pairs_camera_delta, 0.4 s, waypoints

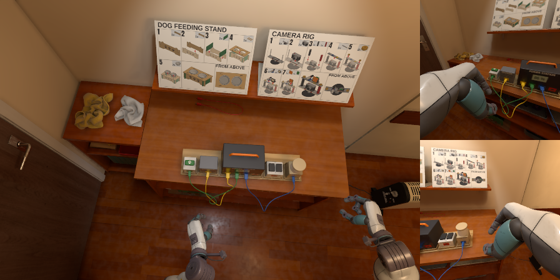R 563 275 1114, -39 0 92, 46 -86 20, 16, tips 21 33 153, 23 84 155, 8 54 93. L -17 367 1197, 32 -4 95, 59 79 -16, 16, tips 21 -33 153, 23 -83 155, 9 -54 93. Base. Camera 2181, 1 -38 -93

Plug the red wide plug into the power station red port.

R: position x=+0 y=+0 z=+0 rotation rx=-0.1 ry=+0.1 rz=+0.2 grip=+1 thumb thumb_x=+0 thumb_y=-1 thumb_z=+0 index index_x=+0 index_y=+1 index_z=+0 middle middle_x=+0 middle_y=+0 middle_z=-1 | L: position x=+0 y=-1 z=+0 rotation rx=-0.4 ry=+0.4 rz=-0.6 grip=+1 thumb thumb_x=+0 thumb_y=+0 thumb_z=+0 index index_x=+0 index_y=+0 index_z=+0 middle middle_x=+0 middle_y=+0 middle_z=+0 | base forward=+25 left=+38 turn_left=-1.6
